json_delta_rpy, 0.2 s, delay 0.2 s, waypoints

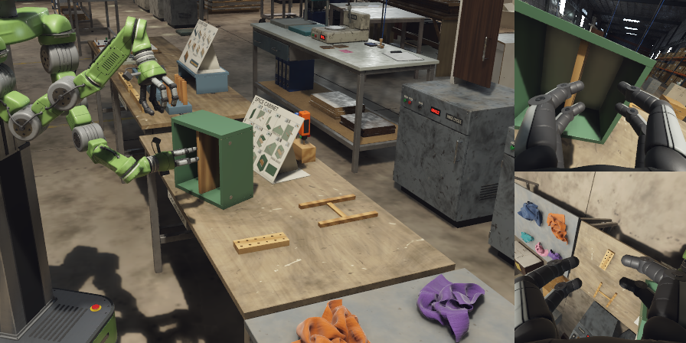R 655 -176 480, 41 -25 -88, -75 45 -48, 56, tips 18 -36 136, 18 37 136, -18 36 136, -18 -36 136. L 619 124 217, 57 82 -3, 78 -53 33, 48, tips 19 32 147, 18 -32 146, -18 -32 146, -18 32 146. Base. Camera 1344 -1759 988, -22 90 -39, 97 24 0

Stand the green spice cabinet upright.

{"right": {"position": {"x": -0.1, "y": -0.1, "z": 0.0}, "grip": 0.44, "thumb": {"thumb_x": 0.0, "thumb_y": 0.1, "thumb_z": 0.0}, "index": {"index_x": 0.0, "index_y": 0.2, "index_z": 0.1}, "middle": {"middle_x": 0.0, "middle_y": 0.5, "middle_z": 0.5}, "ring": {"ring_x": 0.0, "ring_y": 0.3, "ring_z": -0.1}}, "left": {"position": {"x": -33.2, "y": 37.9, "z": -64.0}, "rotation": {"roll": 11.6, "pitch": 14.1, "yaw": 5.1}, "thumb": {"thumb_x": 0.0, "thumb_y": 0.4, "thumb_z": -0.2}, "index": {"index_x": 0.0, "index_y": 0.0, "index_z": 0.1}, "middle": {"middle_x": 0.0, "middle_y": -0.3, "middle_z": 0.1}, "ring": {"ring_x": 0.0, "ring_y": -0.1, "ring_z": 0.1}}, "base": {"forward": -0.1, "left": 0.5, "turn_left": 0.0}}
